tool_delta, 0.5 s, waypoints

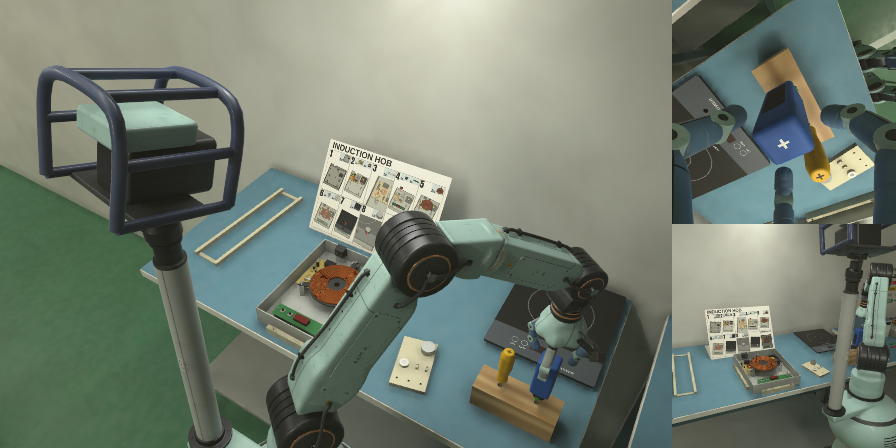R 400 977 704, 1 100 0, -100 1 7, 70, tips 0 -43 146, 37 21 146, -37 21 147. Base. Camera 1201, -3 64 77, 100 4 0

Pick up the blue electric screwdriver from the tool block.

R500501573500500500499t500500500i500500500m500500500 B500500500
